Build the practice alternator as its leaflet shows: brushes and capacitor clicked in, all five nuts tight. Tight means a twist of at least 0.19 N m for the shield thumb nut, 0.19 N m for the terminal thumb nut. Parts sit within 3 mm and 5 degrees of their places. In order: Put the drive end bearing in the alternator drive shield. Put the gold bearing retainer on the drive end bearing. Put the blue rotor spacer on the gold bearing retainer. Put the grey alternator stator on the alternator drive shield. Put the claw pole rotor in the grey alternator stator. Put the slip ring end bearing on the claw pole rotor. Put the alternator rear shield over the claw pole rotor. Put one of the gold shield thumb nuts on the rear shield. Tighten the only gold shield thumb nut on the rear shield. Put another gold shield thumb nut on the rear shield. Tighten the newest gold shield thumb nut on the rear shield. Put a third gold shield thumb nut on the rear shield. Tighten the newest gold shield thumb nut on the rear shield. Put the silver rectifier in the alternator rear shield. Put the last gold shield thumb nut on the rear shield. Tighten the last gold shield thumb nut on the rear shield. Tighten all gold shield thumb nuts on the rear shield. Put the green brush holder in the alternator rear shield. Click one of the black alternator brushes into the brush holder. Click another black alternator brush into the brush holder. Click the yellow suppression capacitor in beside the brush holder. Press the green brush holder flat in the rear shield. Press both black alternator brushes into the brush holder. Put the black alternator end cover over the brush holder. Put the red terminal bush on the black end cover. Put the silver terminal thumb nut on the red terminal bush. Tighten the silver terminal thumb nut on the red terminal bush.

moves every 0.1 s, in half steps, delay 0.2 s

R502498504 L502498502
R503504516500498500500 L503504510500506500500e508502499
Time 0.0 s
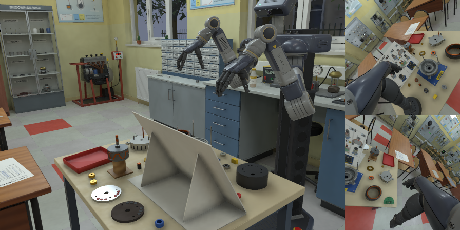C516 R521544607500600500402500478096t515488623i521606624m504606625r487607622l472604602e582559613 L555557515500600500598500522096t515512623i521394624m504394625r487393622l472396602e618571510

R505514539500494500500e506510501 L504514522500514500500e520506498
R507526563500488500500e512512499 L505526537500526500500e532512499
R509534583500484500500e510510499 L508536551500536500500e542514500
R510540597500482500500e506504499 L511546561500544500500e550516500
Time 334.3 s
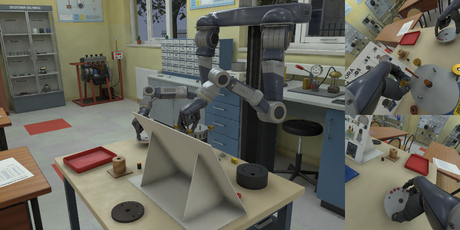C516 R462624583528592473430500428054t515501625i516593626m507545563r490543556l478541551e540585629 L513595517500600500599500513011t523466623i524440624m505439624r490459557l478459551e602584538

L502498498500532500500
L502498498500526500500t487471485
L502498498500512500500
hold
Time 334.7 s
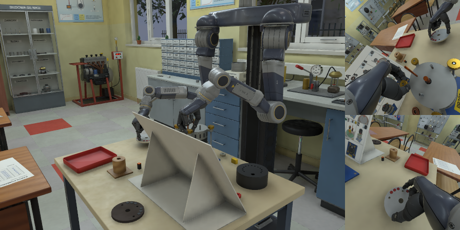C516 R462624583528592473430500428054t515501625i516593626m507545563r490543556l478541551e540585629 L513595517500600500600500498011t523466623i523440624m505439624r490457556l478458551e601584536

Lt485471486
hold
L502498498500514500500
L502498498498526500500
L502498498498522500500
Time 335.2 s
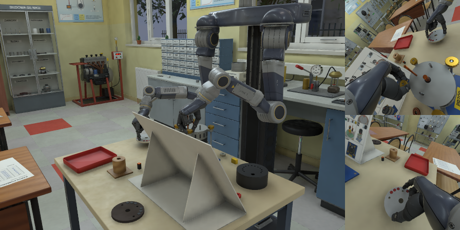C516 R462624583528592473430500428054t515501625i516593626m507545563r490543556l478541551e540585629 L513595517500600500600500495011t522466623i523440624m505439624r490457556l478458551e601584535

hold
hold
L502498500500500500500
hold
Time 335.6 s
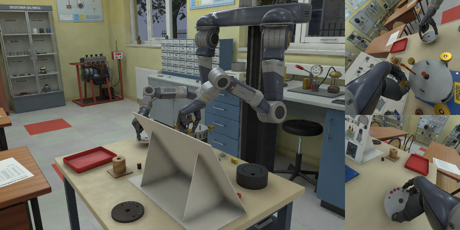C516 R462624583528592473430500428054t515501625i516593626m507545563r490543556l478541551e540585629 L513595517500600499599500484011t522466623i523440624m505438624r490457556l478458551e600583534

Li498511495m501516492
hold
Lt491473487i499510496m500514493
Lt495488496i500504499m499508497
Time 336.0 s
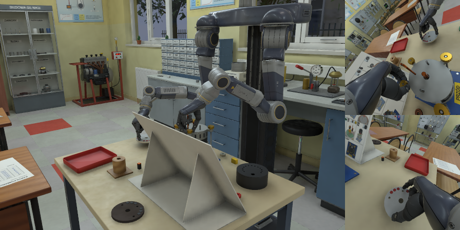C516 R462624583528592473430500428054t515501625i516593626m507545563r490543556l478541551e540585629 L513595517500600500599500485012t522466623i523440624m506438625r490457556l478458551e600583534

Lt504501500i501496502m498501500
Lt504502500i500494502m499500500
Lt502503500i500494501m499499499
Lt500503500i500495500m499497499
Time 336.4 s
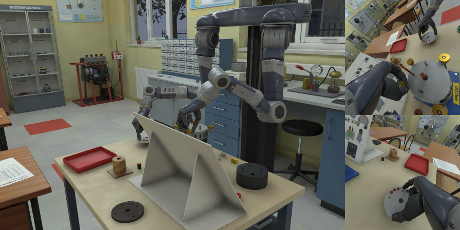C516 R462624584528592473430500428054t515501625i516593626m507545563r490543556l478541551e540585629 L513595518500600500599500484012t520466624i524443623m507436625r490457556l478458551e600583534

Lt496509501i500491501m499493500r500501502l500501501
Lt493510501i500492501m500494501r500502506l500502505
Li500495501r500501505l500501504
L502500502t496502500m501499500r500501503l501502504
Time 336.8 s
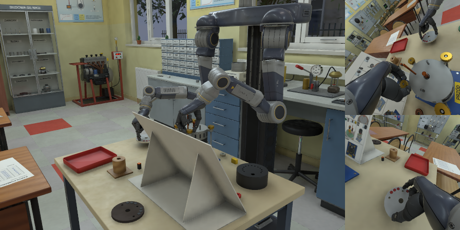C516 R462624583528592473430500428054t515501625i516593626m507545563r490543556l478541551e540585629 L513595517500600499599500484023t522472624i524434625m505432625r490457556l478459551e600583533

Lr500500502l501501504
Lr500500502l501500504
Lr500500502
Lr500500502
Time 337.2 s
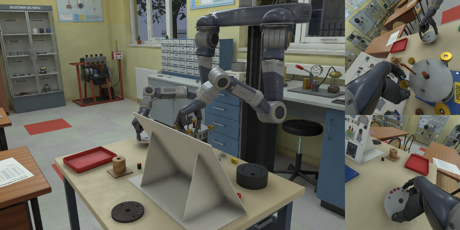C516 R462624583528592473430500428054t515501625i516593626m507545563r490543556l478541551e540585629 L513595517500600499599500484034t516478624i524429626m506429625r490459562l479461557e600583533

Lr500500502l500500501
hold
R502484500 L502494500r500501501
R502464500 L502488498r500501501
R502444500 L502480498500502498500
